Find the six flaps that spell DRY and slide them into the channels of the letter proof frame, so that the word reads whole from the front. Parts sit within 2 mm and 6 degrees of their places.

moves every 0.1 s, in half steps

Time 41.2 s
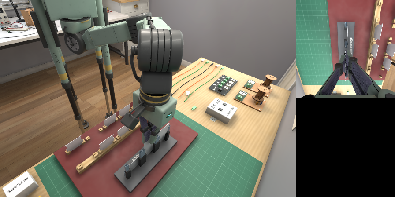C541 R508588311500600500426500568000e498544399

R500512500
R500512500
R500508500
hold
hold
R500502500500500500510
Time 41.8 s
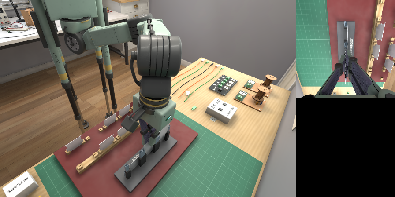C541 R508590311500600500426500568000e499545400

hold
hold
hold
hold
hold
R500494500
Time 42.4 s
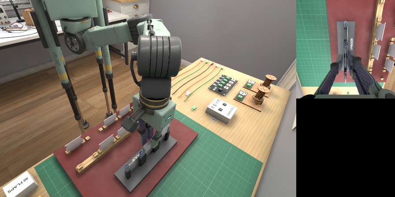C541 R508590311500600500426500568016e499545400

R500482500
R496464502e491478500
R490450507e489470501
R477458521e499476519
R459486538e514484543
